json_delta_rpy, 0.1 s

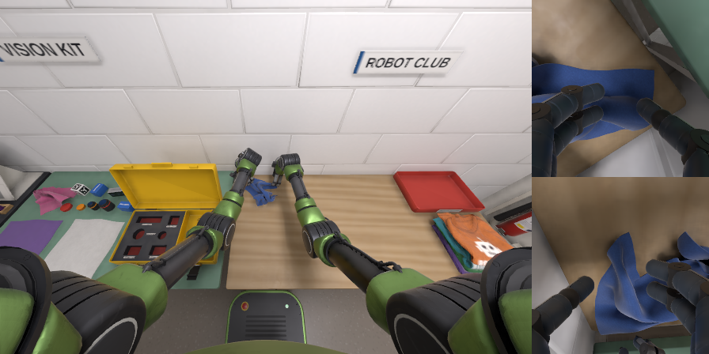R 707 -46 68, 0 26 -97, -100 1 1, 48, tips 0 -33 145, 12 32 147, -12 32 147. L 701 115 68, 0 0 -100, 72 70 0, 30, tips 0 24 146, 12 -23 147, -12 -23 146. Base. Head 0 52. Camera 111 0 855, 61 0 -79, 0 -100 0

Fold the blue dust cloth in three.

{"right": {"position": {"x": -0.5, "y": 0.0, "z": -3.2}}, "left": {"position": {"x": 1.0, "y": 2.0, "z": -2.8}, "rotation": {"roll": 0.3, "pitch": 0.0, "yaw": 0.0}}}
